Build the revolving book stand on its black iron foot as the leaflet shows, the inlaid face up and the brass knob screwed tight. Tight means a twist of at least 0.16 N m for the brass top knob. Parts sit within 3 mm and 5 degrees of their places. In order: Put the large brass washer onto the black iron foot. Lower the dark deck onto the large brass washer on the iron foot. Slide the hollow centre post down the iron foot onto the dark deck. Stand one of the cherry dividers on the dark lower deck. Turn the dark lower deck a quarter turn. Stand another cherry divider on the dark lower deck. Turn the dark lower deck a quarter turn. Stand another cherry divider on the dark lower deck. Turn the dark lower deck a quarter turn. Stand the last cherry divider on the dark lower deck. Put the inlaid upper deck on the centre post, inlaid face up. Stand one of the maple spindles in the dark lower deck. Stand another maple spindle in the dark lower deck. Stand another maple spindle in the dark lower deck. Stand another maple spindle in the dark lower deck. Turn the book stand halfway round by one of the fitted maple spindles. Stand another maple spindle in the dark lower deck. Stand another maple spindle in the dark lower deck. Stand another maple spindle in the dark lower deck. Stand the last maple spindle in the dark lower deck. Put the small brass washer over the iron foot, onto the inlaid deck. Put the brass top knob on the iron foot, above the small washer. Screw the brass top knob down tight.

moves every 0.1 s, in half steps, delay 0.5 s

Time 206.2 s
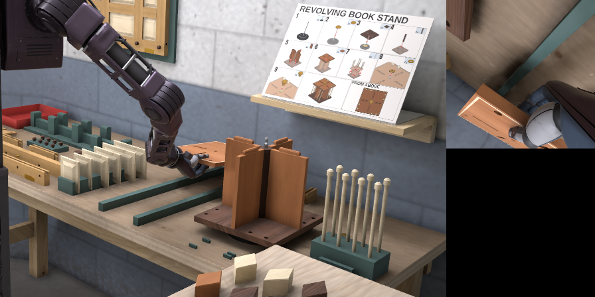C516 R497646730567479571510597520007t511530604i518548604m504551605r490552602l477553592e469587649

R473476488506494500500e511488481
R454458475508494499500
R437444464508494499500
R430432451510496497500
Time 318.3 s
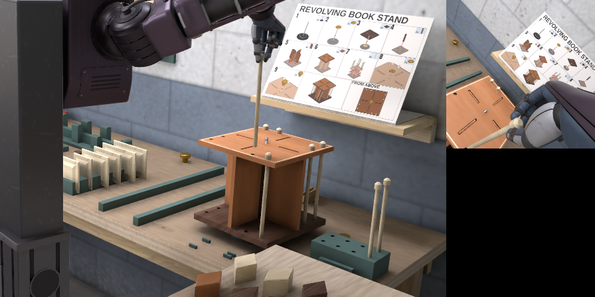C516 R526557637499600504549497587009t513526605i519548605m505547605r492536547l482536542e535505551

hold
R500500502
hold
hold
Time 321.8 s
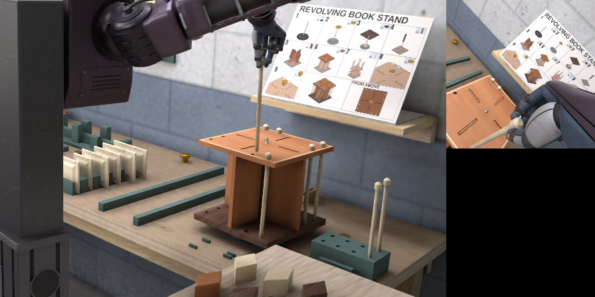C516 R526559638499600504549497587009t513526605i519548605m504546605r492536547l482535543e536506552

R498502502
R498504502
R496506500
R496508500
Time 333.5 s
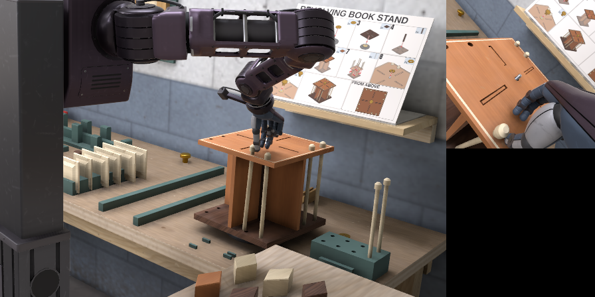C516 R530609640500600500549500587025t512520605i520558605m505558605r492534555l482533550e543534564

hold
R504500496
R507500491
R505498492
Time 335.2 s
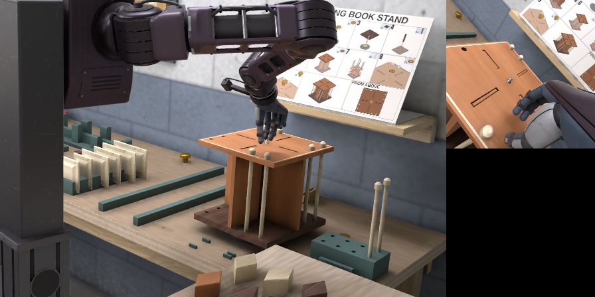C516 R534601638500600501549500587025t513521605i520558605m505558605r492534555l482533550e542527557

R607534450e496526474
R607532452e499530488
R609530452
R607526452
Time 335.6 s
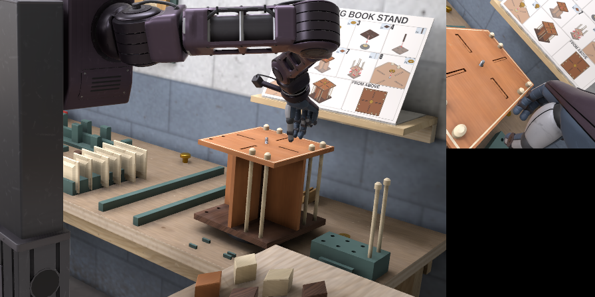C516 R554600628499600501549500587026t513520605i520559605m505559605r492534555l482533550e542531545

R599520457
R580516464
R558512474
R531504486498498498500
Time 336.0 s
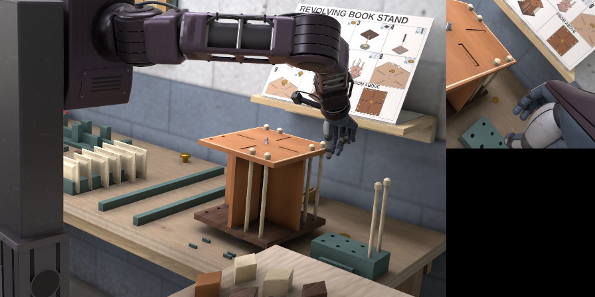C516 R575607619499600500549500587026t513520605i520559605m505559605r492534555l482533550e541537542

R510500495
hold
hold
hold
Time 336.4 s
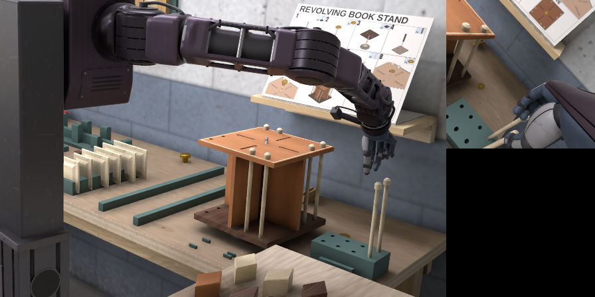C516 R594611611499600501549500587026t513520605i520559605m505559605r492534555l482533550e542543545

hold
hold
hold
hold
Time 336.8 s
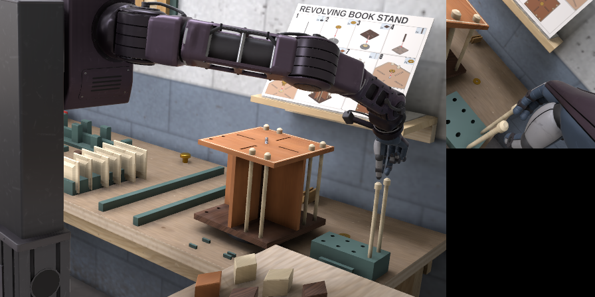C516 R597612609500600500549500587026t513520605i520559605m505559605r492534555l482533550e542544546

R496508502
R494520506
R495530508
R494530506
R496526502502502500500
R496522500
R496514498
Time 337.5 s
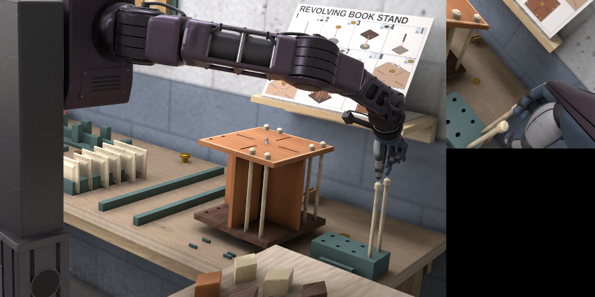C516 R597613610500600500549500587026t513520605i520559605m505559605r492534555l482533550e542545547

hold
hold
Rt500506500i500495500m500496500
hold
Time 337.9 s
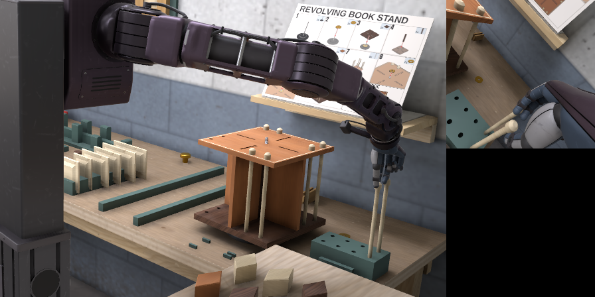C516 R596619611500600500549500587026t513520605i520559605m505559605r492534555l482533550e542549548

Rt500506500i500495500m500496500
Rt500506500i500495500m500495500
Rt500505500i500495500
Rt500506500i500495500m500495500
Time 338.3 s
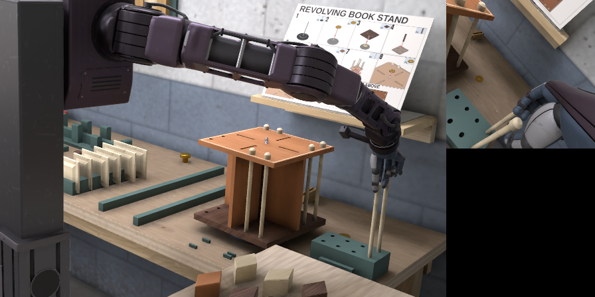C516 R596620610500600501549500587025t513521605i520558605m505558605r492534555l482533550e542549548

Rt500501499i500499499m500495500
Rt500500499i500500499m500495500
Rt500508498i500496499m500499499
Rt501514496i499494499m500498498r500500498l500500498
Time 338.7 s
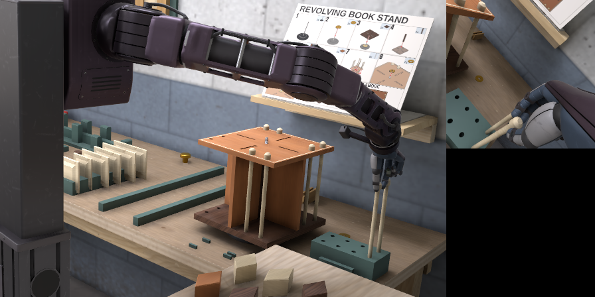C516 R596620610500600501549500587012t513527605i520552606m505552605r492534555l482533550e542549548

Rt501512497i499495499m500500498
Rt501511497i499495498m500497498r500500497l501500498
Ri499494498l501500498
Rm500496499r500500498
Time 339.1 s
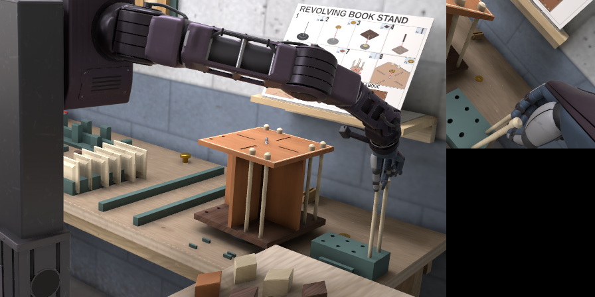C516 R596620610500600501549500587011t513527605i520551605m505549606r492534555l482533550e542549548

Rr500500498l500500498
Rt502511496r500500498l500500498
R498486502t502512496m500496498r500500498
R498466502i499493498r500500498l500500498
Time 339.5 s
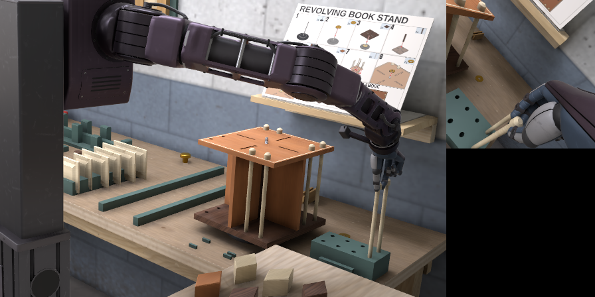C516 R596620610500600501549500587009t512529605i520550605m505551605r492534552l483533547e542549548

R498444504m500495498r500500498e503464492
R496430502t502514496i498492498l500501499
R484420507r500501499l500501499
R469414514i498492497
R454406523r499501499l500501499
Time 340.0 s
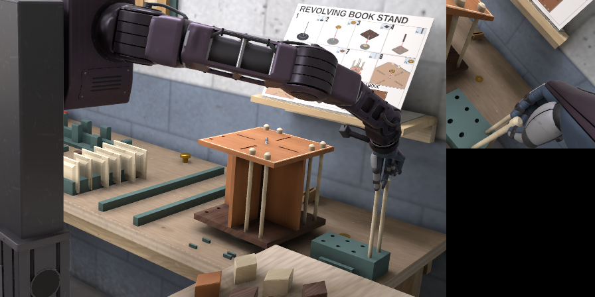C516 R596618611500600501549500587009t513529605i521550606m505550605r492534550l482533545e542548548

R442404528498498498500
R436402531e493442482
R432404535
R430408535r500501499
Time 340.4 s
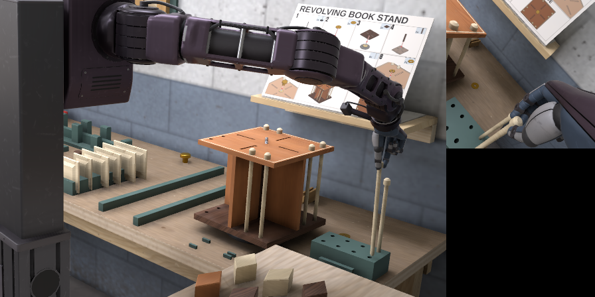C516 R594603612500600501550499587008t513529605i520550606m506551605r492534548l482534543e542539544

R428412537
R425416539
R421418544
R417424544
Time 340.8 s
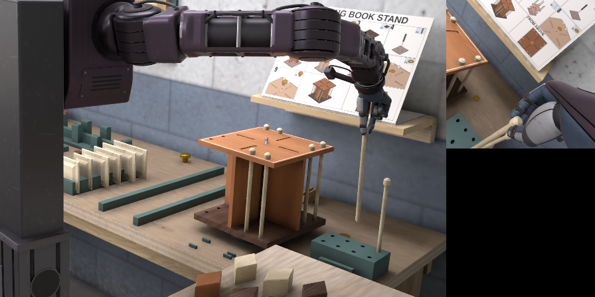C516 R583585618501600500549499587008t513529605i521550606m506551605r491535548l482535543e540528540

R415428546e492452525
R411434548e490450531
R407440549e489450537
R405448551e489456541
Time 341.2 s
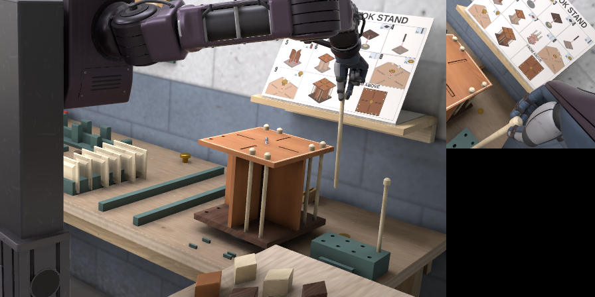C516 R569568626501600500549499587008t513529605i521550606m506551605r491536547l482535543e539520541

R401454553502500500500e485454549
R400464555
R398474555502500500500
R396484559
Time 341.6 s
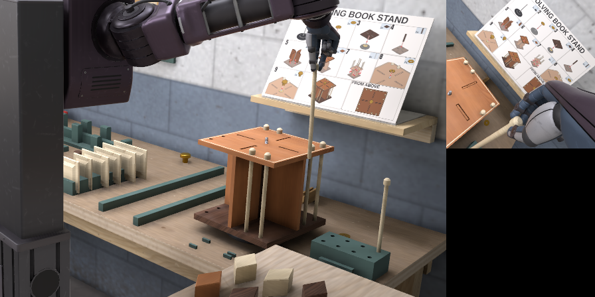C516 R552555635501600500549500587008t513529605i521550606m506551605r491536547l482535543e537511547

R396494559504500502500e475464572
R398504561
R400512563504500502500
R404520563
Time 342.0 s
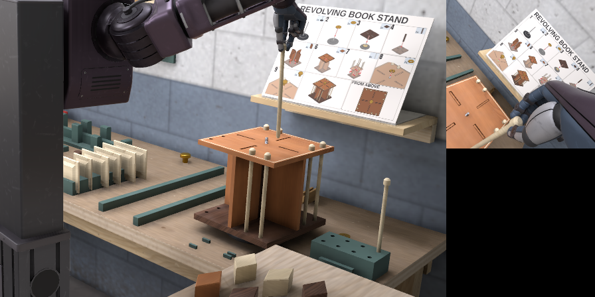C516 R533548645501600501549499587008t513529605i521550606m506551605r491536547l482535543e534502558

R410528562504500502500e464492587
R431534551t503513496i498491497r500501500e469500572
R458542531e485510547
R483536511e498514524
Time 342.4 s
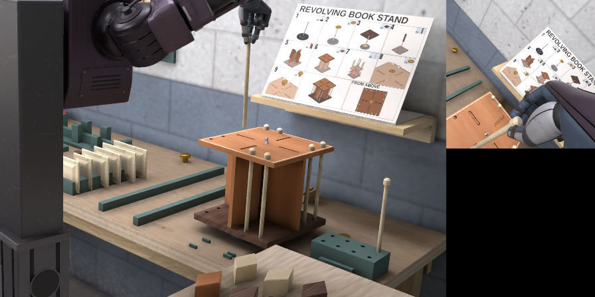C516 R514548657501600503549497587008t513529605i521550606m506551605r491536547l482535543e529496573

R494520500
hold
hold
hold
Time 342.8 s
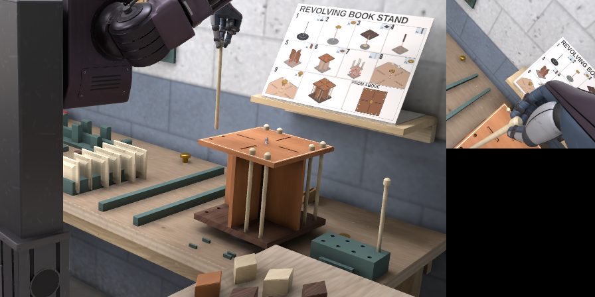C516 R500555667500600504549496587008t513529605i521550606m506550605r492536547l482535543e523496588

R492504505
R488508505
R490508505
hold
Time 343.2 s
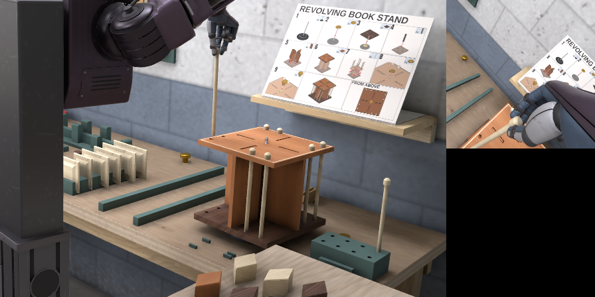C516 R500557667500600505549496587008t513529605i521550606m506550605r492536547l482535543e523497589

hold
hold
R496500500
R496502500
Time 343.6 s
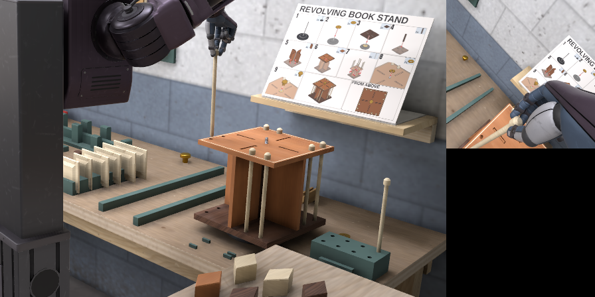C516 R499558668500600504549496587008t513529605i521550606m506550605r492536547l482535543e523497590

R496506500
R498508500
R498510500
R498510500
R496506500
hold
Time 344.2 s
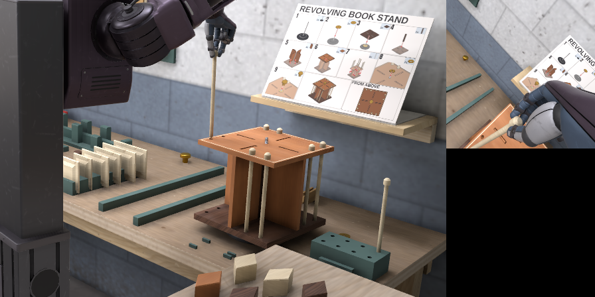C516 R499559668500600505549496587008t513529605i521550606m506550605r492536547l482535543e523498590

hold
hold
R500518500500500502500
R502540500
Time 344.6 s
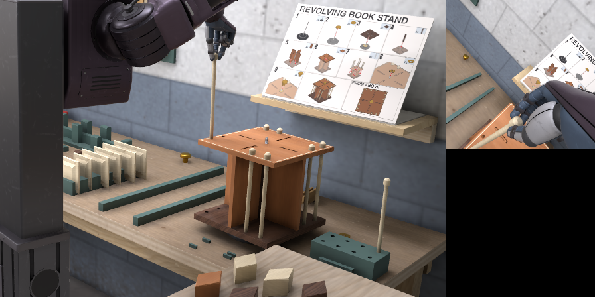C516 R499561668500600505549496587008t513529605i521550606m506550605r492536547l482535543e523499591

R502566498500500504500
R502578498e513542517
R500594498e514552523
R500600500e510560529
R498604500e512572529
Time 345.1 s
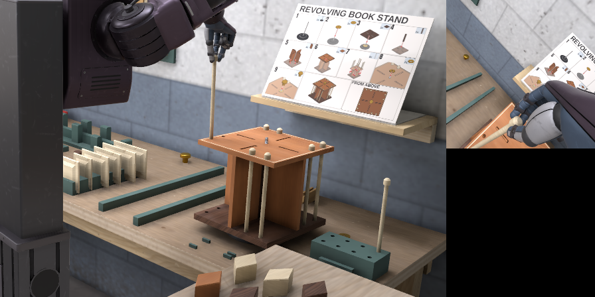C516 R499564668499600505550497587008t513529605i521550606m506550605r492536547l482535543e525501591

R498606500e510576527
R498602500e508576524
R498594500e502570522
R498574498
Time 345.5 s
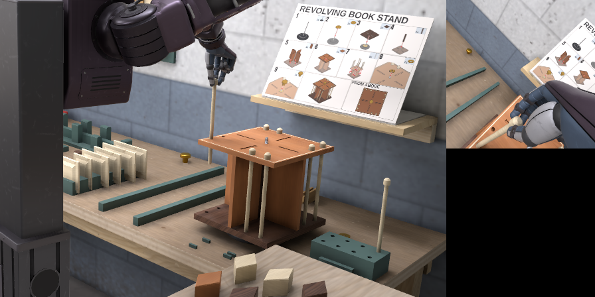C516 R500582668498600505549497587008t513529605i521550606m506550605r492536547l482535543e527511596

R496554498
R496538498
R498528500t502510497i498493498m499497499e504532500
R498516500t501503499i499498499m500499499
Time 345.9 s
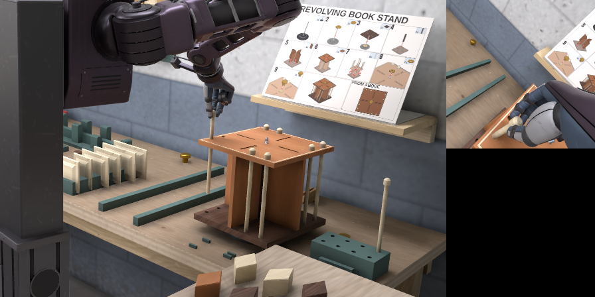C516 R500602668498600504549497587008t513529605i521550606m506550605r492536547l482535543e529525601

Rt500499500i500501500m500501500
Rt500497500i500503500m501503500
Rt500495500i500505500m500505500
Rt500490499i500508499m500510500r500498502l500500502
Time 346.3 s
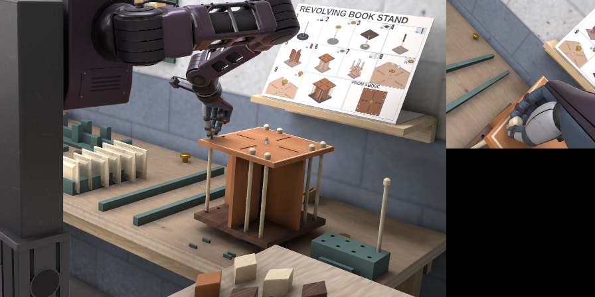C516 R500611668498600505549497587008t513529605i520550606m505550605r492536547l482535543e529533602

Rt499492499i500506499m500506500r500499503l500499503
Rt499496499i500503500m500502500r500498506l501498505
Rt499500500r500499504l500499503
Rt500501500i500499500r500500502l500500503
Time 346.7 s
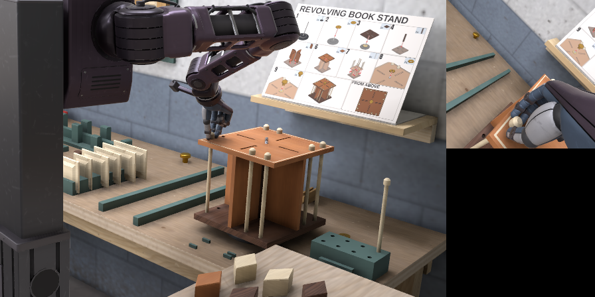C516 R500611667498600505549497587014t513526605i520553606m506553605r492536547l482535543e529534602

Rt500501500r500500502l500500501
Rl500500501
Rl500500501
Rr500500502
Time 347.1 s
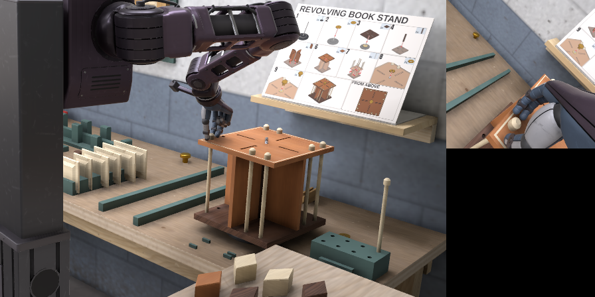C516 R500611667498600505549497587027t512519604i520559605m506558605r492534552l482533547e529534602

R498486500
R498466500l501500501
R512450493
R537448479
R566456465i500501500m500501500e530460438
R587470454l500499500e533464424
R599484449498500498500
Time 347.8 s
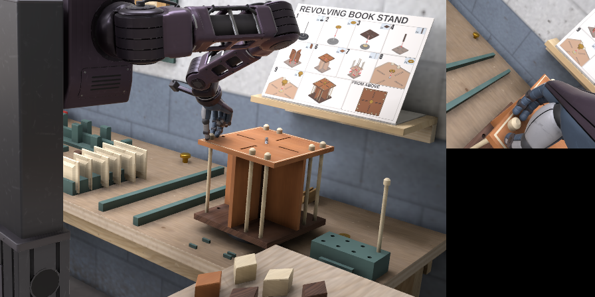C516 R500610667498600505549497587025t512520604i520558605m506558605r492534555l482533549e529532601

R603494449
R605500449e531512406
R603506449498500500500e526518410
R605512451e520526416
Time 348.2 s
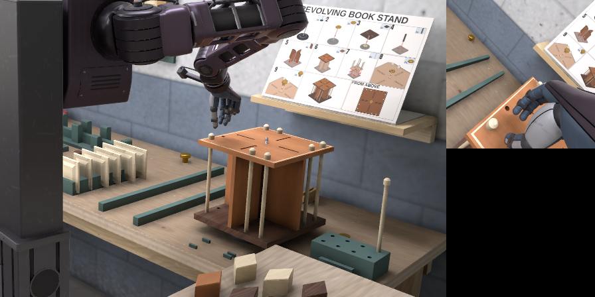C516 R509601663498600505549497587026t512520604i520558605m506558605r492534556l482533550e535524590

R605516451498500498500e515532425
R603518451498500498500e510530435
R603516451e506526441
R603516453498500498500e503522454
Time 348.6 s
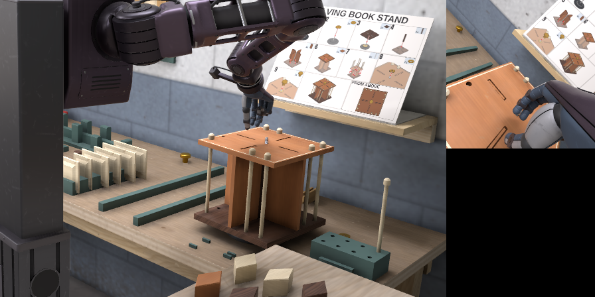C516 R529600653498600504549497587026t512520604i520559605m506559605r492534556l482532550e540525573

R605516453e502518466
R603518453498500498500e502528474
R603516451e500530478
R605518451498500498500e501532488
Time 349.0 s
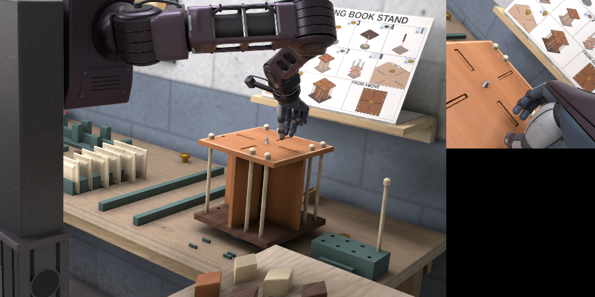C516 R550603643499600503549498587026t512520604i520559605m506559605r492534556l482532550e542531560

R605516453
R603512455498500498500
R599514455
R585512460
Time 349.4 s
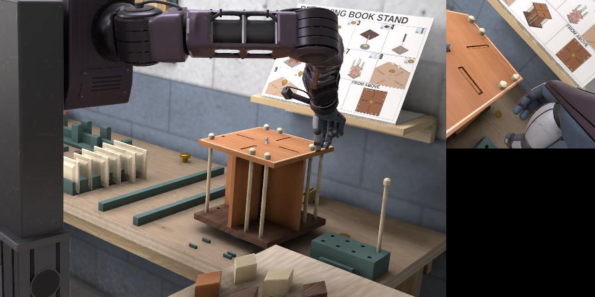C516 R571607634499600502549499587026t512520604i520559605m506559605r492534556l482532550e543535554

R566510467
R539504479
R515500491
hold
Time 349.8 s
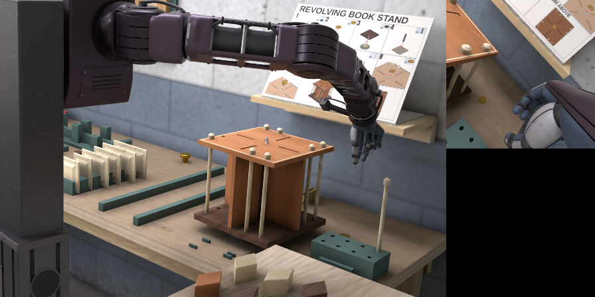C516 R592610624499600501549500587026t512520604i520559605m506559605r492534556l482532550e543544555

hold
hold
R496510504498500498500
R495522508
